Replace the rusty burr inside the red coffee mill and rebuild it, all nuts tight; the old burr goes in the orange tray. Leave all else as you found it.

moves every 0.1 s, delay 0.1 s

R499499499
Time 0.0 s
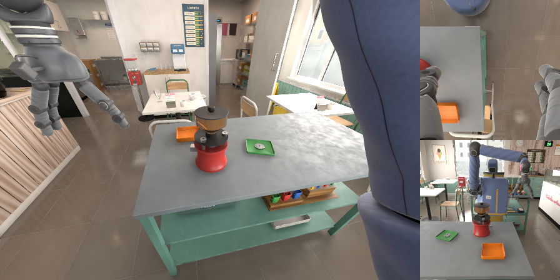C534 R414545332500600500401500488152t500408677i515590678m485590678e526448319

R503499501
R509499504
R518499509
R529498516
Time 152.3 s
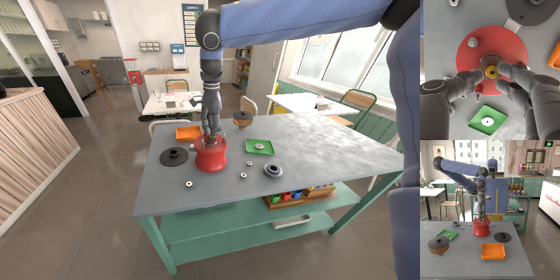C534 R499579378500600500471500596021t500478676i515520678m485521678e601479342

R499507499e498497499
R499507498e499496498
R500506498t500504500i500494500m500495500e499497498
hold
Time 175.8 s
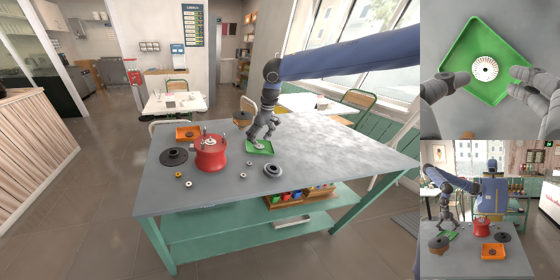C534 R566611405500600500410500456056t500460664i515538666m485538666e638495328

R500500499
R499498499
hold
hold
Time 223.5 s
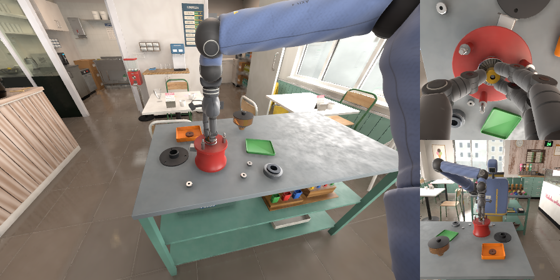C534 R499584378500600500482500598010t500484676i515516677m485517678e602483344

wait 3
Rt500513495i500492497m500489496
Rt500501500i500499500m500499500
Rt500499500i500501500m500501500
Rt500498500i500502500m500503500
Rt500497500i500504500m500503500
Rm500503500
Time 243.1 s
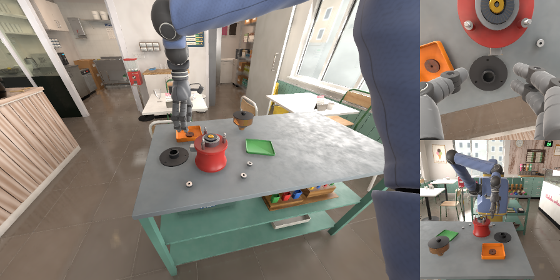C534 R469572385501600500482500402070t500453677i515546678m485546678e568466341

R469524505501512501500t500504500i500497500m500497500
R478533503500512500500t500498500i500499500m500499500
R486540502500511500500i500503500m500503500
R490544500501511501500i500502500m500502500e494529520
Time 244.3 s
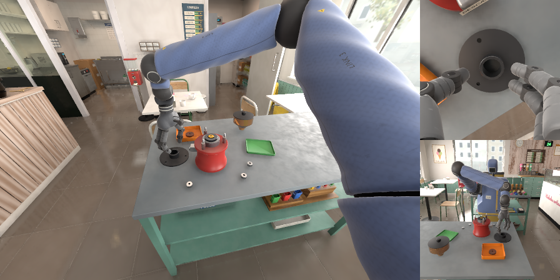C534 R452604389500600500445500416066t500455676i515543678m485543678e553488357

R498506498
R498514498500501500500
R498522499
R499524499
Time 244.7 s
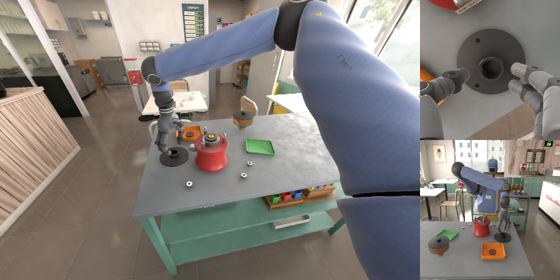C534 R451606389500600500445500416066t500455676i515543678m485543678e552490359

R499519499e498511505
R500511499
R500504498
hold
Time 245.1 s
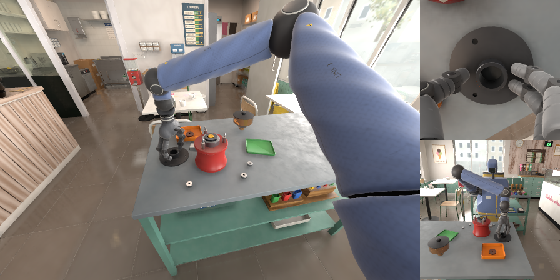C534 R451616389500600500444500417066t500455676i515543678m485543678e551494360

R499499500
Rt500504500i500496500m500496500
R499499499t500512500i500488500m500488500
hold
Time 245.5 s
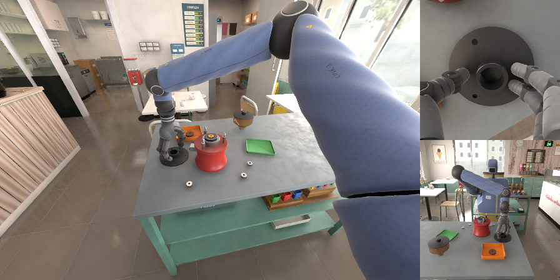C534 R451616389500600500444500417066t500455676i515543678m485543678e551495361

Rt500512500i500488500m500488500
Rt500501500i500499500m500499500
Rt500508497i500495498m500494498
Rt500516495i500489497m500488497
Rt500521493i500485495m500484495
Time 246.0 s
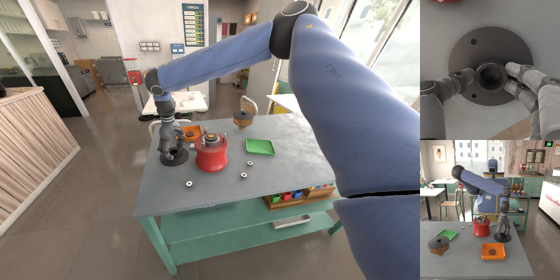C534 R451616389500600500444500417046t500465677i515533678m485534679e551495361

Rt500519494i500486496
Rt500521494i500484496m500483496
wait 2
R499492499
R499483499
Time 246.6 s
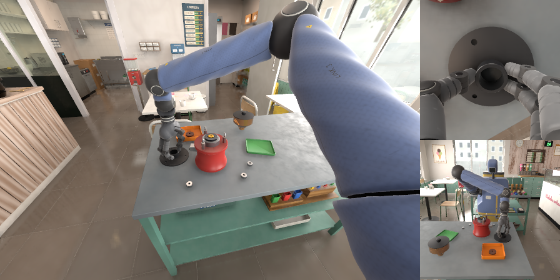C534 R451616389500600500444500417042t500468676i515532677m485533678e551495361

R501469499
R502458499
R503450498e505474485
R505447497e505471483
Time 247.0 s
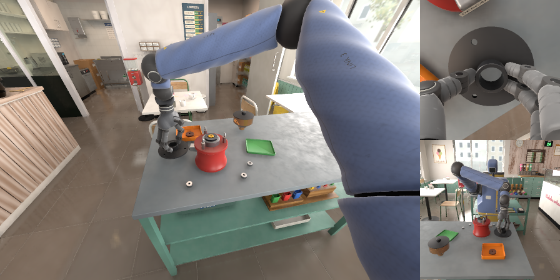C534 R452601389500600500444500417042t500468676i515532678m485533678e553489357

R507447497e507472482
R509448498e508472481
R515455497e509468476
R521461495e514468474
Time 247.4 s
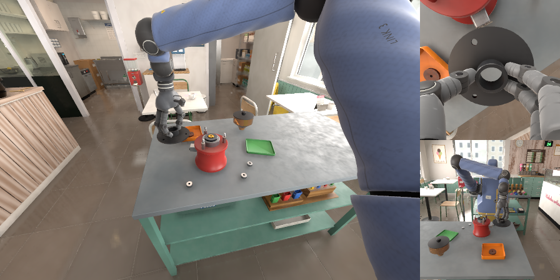C534 R456579388500600500445500417042t500468676i515532678m485533678e557475349

R531472492e526480481
R541483491e538490488
R548491490e545495490
R550495489e547499489
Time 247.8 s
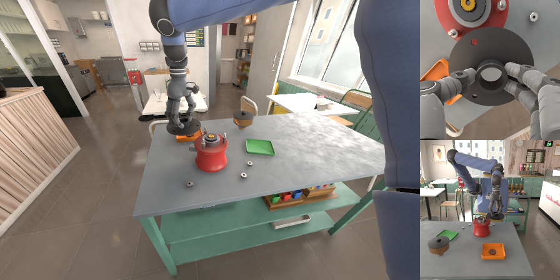C534 R472569385500600500444500417042t500468676i515532678m485533678e570465339

R549496489e545498486
R546498489e537489478
R537501491e529490480
R526505492e522500491
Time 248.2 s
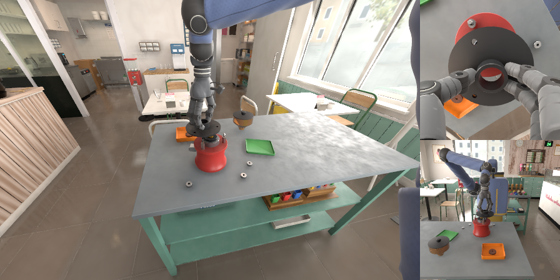C534 R493568380500600500444500417042t500468676i515532678m485533678e589462331

R514509496e513505500
R505509499m500482495e505505504
R500505499
hold
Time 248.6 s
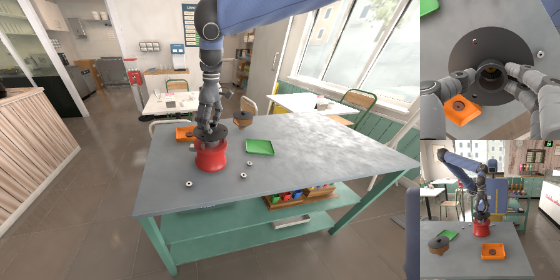C534 R499573379500600500444500417042t500468676i515532678m485533678e596462329

hold
hold
hold
R499500499
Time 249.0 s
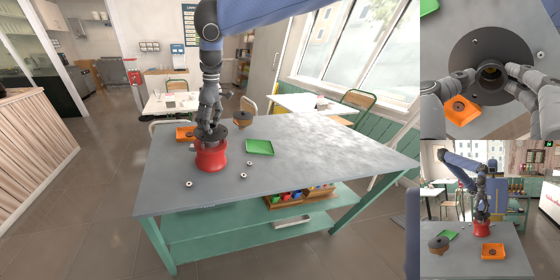C534 R499573379500600500444500417042t500468676i515532678m485533678e596462330

R499501499
R499502499
R499502499
R499503499
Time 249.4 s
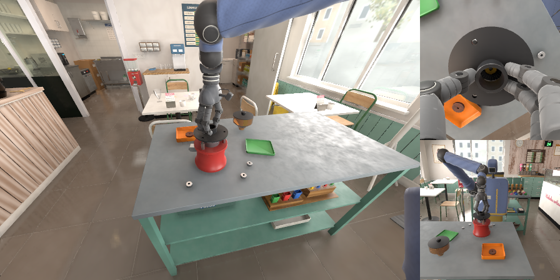C534 R499574379500600500444500417042t500468676i515532678m485533678e596463330

R499503499
R499504499
R499503499
R499503499
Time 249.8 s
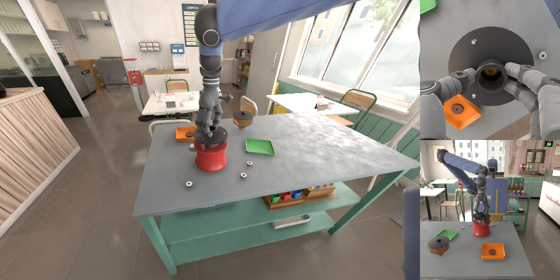C534 R499576379500600500444500417042t500468676i515532678m485533678e596464331

R499503499
R499503499
R499503499
R499503498
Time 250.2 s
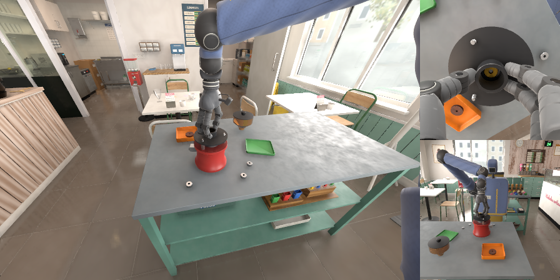C534 R499578379500600500444500417042t500468676i515532678m485533678e596465332

R499503498
R499498499
hold
hold
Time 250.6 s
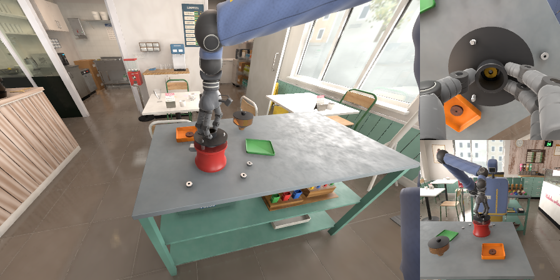C534 R499579379500600500444500417042t500467676i515532678m485532678e596466333

hold
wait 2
R500499498t500514496i500489498m500487497
Rt500504499i500497499m500496499
Rt500499500i500501500m500501500
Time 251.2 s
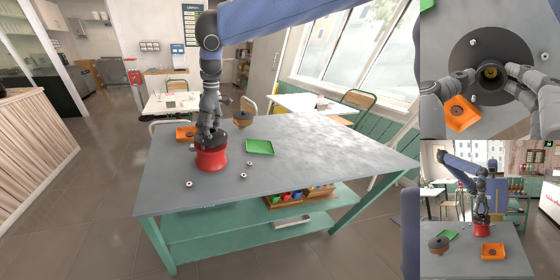C534 R499579379500600500444500417042t500467676i515532678m485532678e596466333

R499499499t500498500i500502500m500502500
Rt500497500i500503500m500503500
Rt500496500i500504500m500504500
Rt500493500i500507500m500507500
Ri500505500m500505500
hold
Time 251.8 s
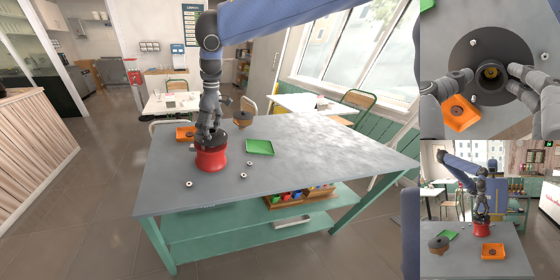C534 R499579379500600500444500417056t500460676i515538678m485539678e596466333

Rt500499500
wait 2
R499492499
R499484499501499500500
R501478498501498500500
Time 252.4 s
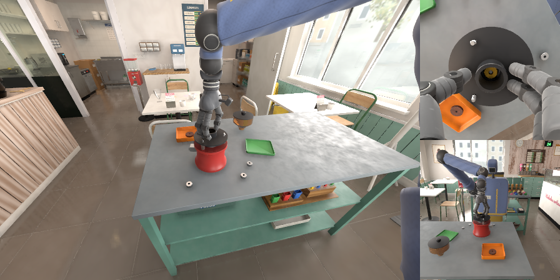C534 R499579379500600500444500417060t500458676i515540678m485540678e596466332

R506477498500496500500t500504500i500496500m500496500
R519483496500489500500t500512500i500489500m500488500e515493485
R532490494500482500500i500489500e526495481
R543495492500477500500t500512500i500489500m500488500e534499480
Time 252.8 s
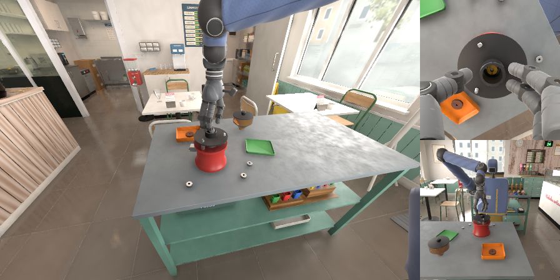C534 R504569378500600500452500412053t500462676i515537678m485537678e600462326

R549499492500474499500t500502500i500499500m500498500e539502478
R551502492500473499500t500508498i500494499m500494499e540504477
R549505491500473499500t500503500i500496500m500496500e538506478
R541513492500473499500t500507498i500494499m500494498e531509485
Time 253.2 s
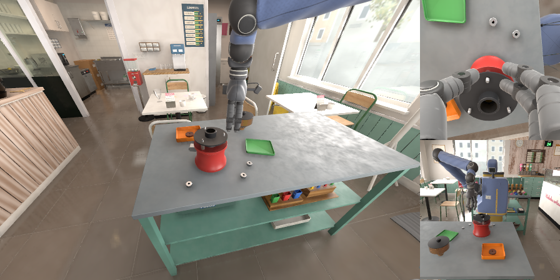C534 R524569375499600501489500401034t500471676i515529678m485528678e617462316

R532524494500473499500t500500501i500499500m500498500e525513493
R522535496500473499500t500503499i500497499m500497499e519519505
R515544496500473499500t500510497i500492498m500492498e520533518
R510549497500473499500t500501500i500499500m500499500e517536522
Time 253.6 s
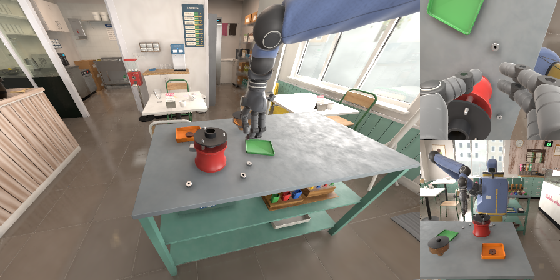C534 R540580373499600500531500405025t500476676i515524677m485523677e629468312

R508550497500473500500t500507498i500495499m500495499
R505543497500474500500t500493503i500504502m500505502e512533519
R504535497501475500500e511532517
R502524498501481500500e507521511
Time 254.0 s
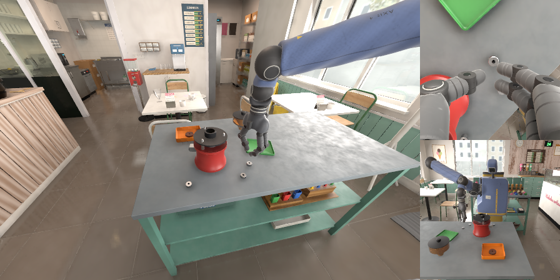C534 R544601372500600500567500425015t500482674i515520676m485519676e634482321

R501514499500487500500
R500506499500494500500
hold
hold
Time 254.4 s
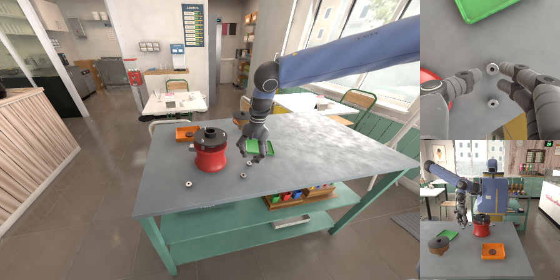C534 R545610372500600500581500441025t500475677i515523678m485523678e636488324

hold
R499503498
R500509498
R500514498
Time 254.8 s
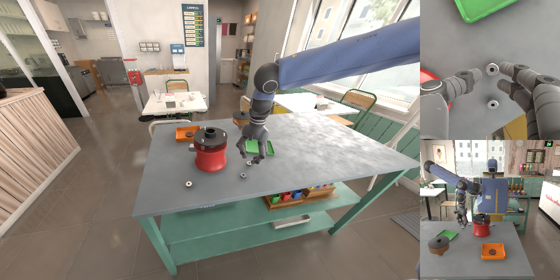C534 R545611372500600500581500441025t500475677i515523678m485523678e636488325

R499515499e504517508
R499512499e506520509
R500507499501499500500e507518506
R499503498e504511503
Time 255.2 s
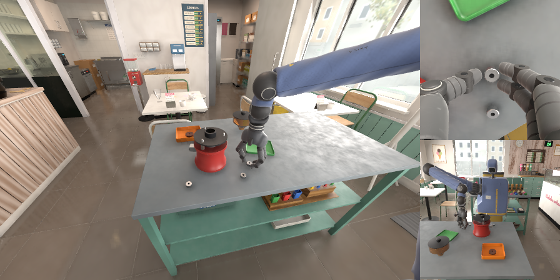C534 R545618372500600500581500441025t500475677i515523678m485523678e637494328

Re502505501
hold
Rt500504500i500496500m500496500
Rt500507500i500493500m500493500
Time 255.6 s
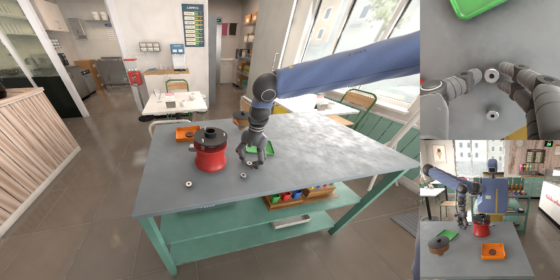C534 R545618372500600500581500442025t500475677i515523678m485523678e638496329

Rt500504499i500497499m500497499
Rt500503500i500498500m500498500
Rt500499500i500501500m500499500
Rt500506498i500495499m500496499
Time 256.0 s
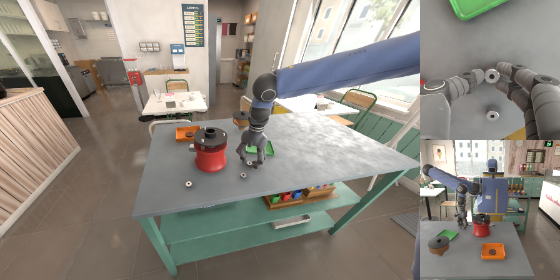C534 R545618372500600500581500442017t500480677i515520678m485519678e638496329

Rt500511496i500491497m500492497
Rt500515494i500488496m500489496
hold
hold
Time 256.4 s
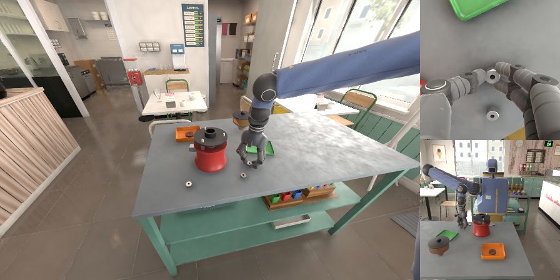C534 R545618372500600500581500442012t500483676i515517677m485518677e638496329

R499492499
R499484499m500490497
R497473500500496500500
R494463501500491499500
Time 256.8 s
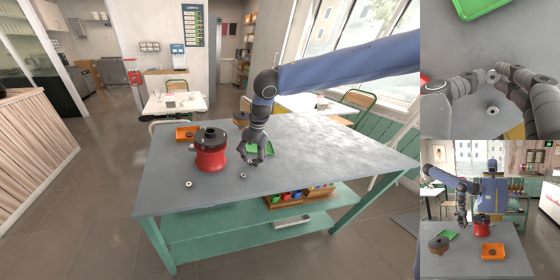C534 R545614372500600500582501443012t500483675i515517677m485517677e638495328

R490455502500485499500e491477490
R487451503500479500500e489473488
R486451504499476500500e488474490
R486452504499475499500e486475491
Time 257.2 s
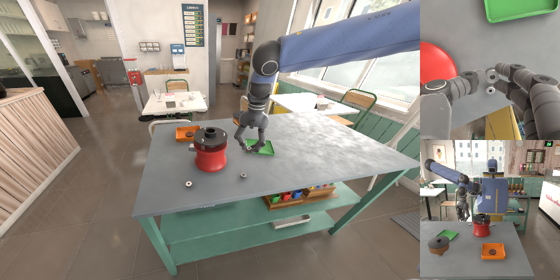C534 R541596373500600501592501462012t500483675i515517677m485517678e635484323

R485453504500474499500e484475491
R483456504500474500500e484477492
R479465506500475500500e480480498
R474475508500476500500e475483504
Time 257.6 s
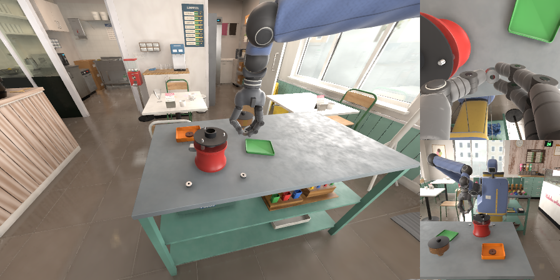C534 R534574375500600500600500505012t500483675i515517677m485517678e628473319

R464483511500475500500
R455490514500474500500
R452495515500475500500
R453497514500475500500t500511496m500489496e456492516
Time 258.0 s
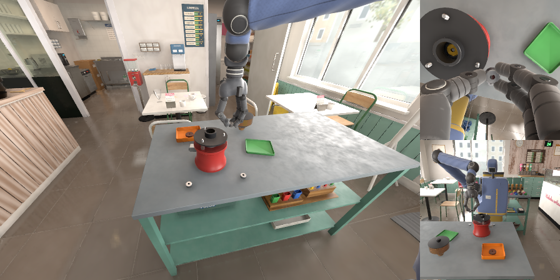C534 R517568381500600500590500544012t500483675i515517677m485517678e612466323

R456499513501475500500e459493513
R460501511501477500500e464496513
R470505508500482501500e474500512
R480509506500487501500e484504510
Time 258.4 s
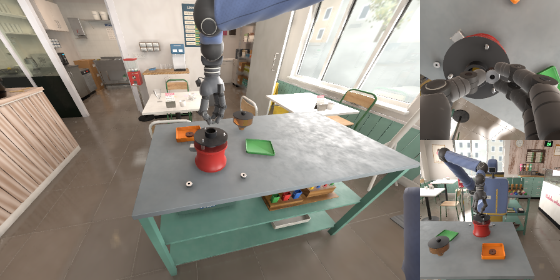C534 R499569387501600500569500573012t500483676i515517677m485517677e593462330

R490511502501493501500
R496509499
R499504498
hold
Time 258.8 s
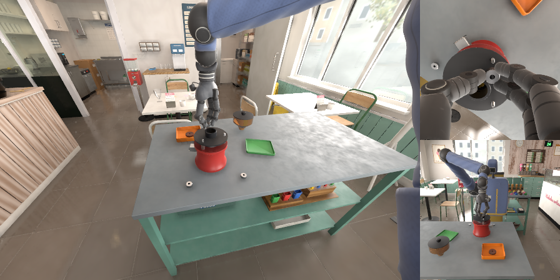C534 R495573389500600500562500579012t500483676i515517677m485517677e588463333

hold
hold
R498498501
R496499502
R494499502
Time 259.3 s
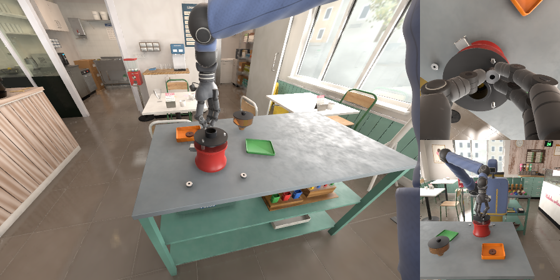C534 R495574389500600500562500579012t500483676i515517677m485517677e588463333

R494498502
R495498503
R495499503
R495499502
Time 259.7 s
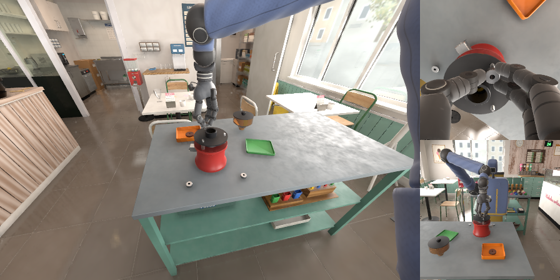C534 R493573391500600500562500578012t500483676i515517677m485517677e586463334

R496500501
R497501500
R499503499
R499503499
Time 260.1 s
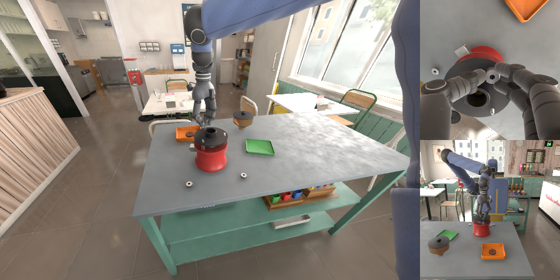C534 R491574392500600500562500578012t500483676i515517677m485517677e585464335

R499503499
R499503499
R499503499
R499503498
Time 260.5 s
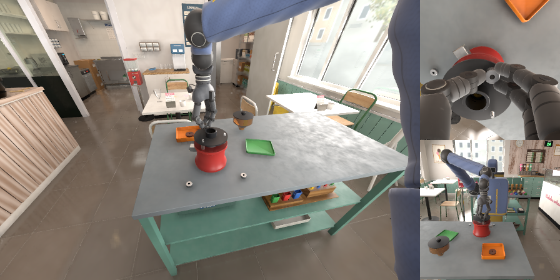C534 R491576392500600500562500578012t500483676i515516677m485517677e585465336

R499504498
R499504499
R499502499
R499499499
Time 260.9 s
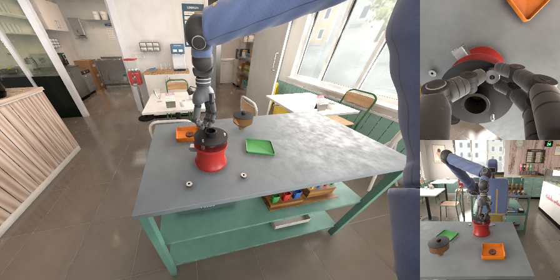C534 R491578392500600500562500578011t500482676i515516677m485517677e585466337

hold
R499499499
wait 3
R499499499500520500500t500511496i500493498
R499500500500541500500t500510496i500494498m500491496
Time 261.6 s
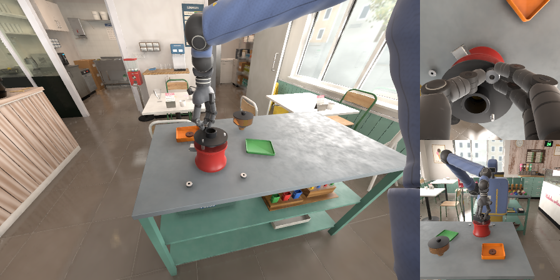C534 R491578392500600500565500576012t500482676i515516677m485517677e585466337

R499500500500549500500t500509496i500494498
R499499500500548500500t500509497i500495499m500492497e504512509
R499499500500549500500t500508497i500496499m500493497
R500499499500549500500
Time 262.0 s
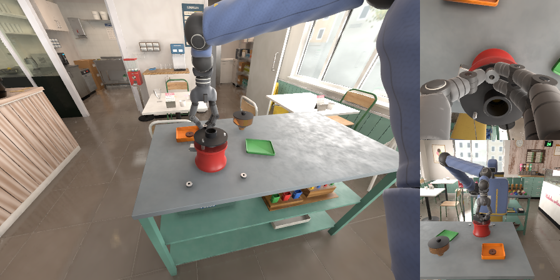C534 R491578392500600500599500512012t500482676i515516677m485516677e587471340

R500499500500548500500
R500498499500548500500m500493498e502511508
R500499498500548500500i500497499
R499500497500550500500
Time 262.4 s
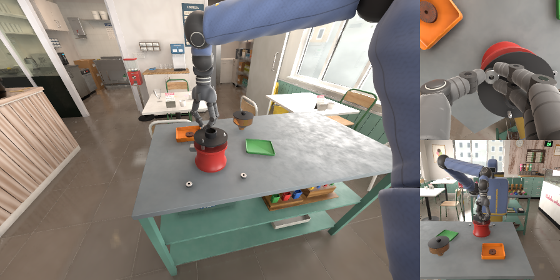C534 R491577393500600500582500442011t500481676i515515677m485516677e589476344

R500501498501549500500m500494498e503512507
R500500499501548500500e502506503
R500500498500546500500e499497498
R500500498500545500500
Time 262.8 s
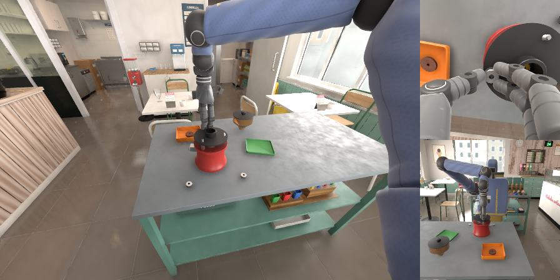C534 R492577393500600500530500404011t500482676i515515677m485516677e590479346

R500499498500544500500e502505503
R500500498500543500500
R500500498501543500500i500501500e500497498
R500499498501544500500e499494496
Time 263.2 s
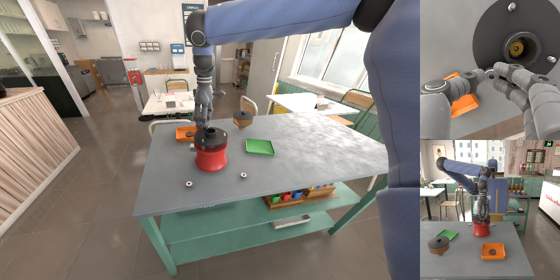C534 R492577393500600500463500407011t500482676i515514677m485517677e591480346

R500499497500545500500i500498499m500492497
R500500497500546500500e503510506
R500499497500544500500e499496498
R499499497500543500500e499494497
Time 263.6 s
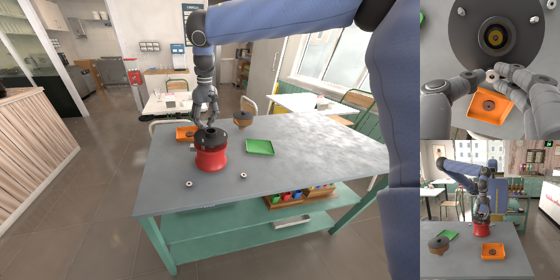C534 R493577392500600500412500452011t500482676i515515677m485517677e591480346

R499499497500543500500
R500499498500544500500e503510505
R499499497500544500500e500499499
R499499497500544500500e499495497
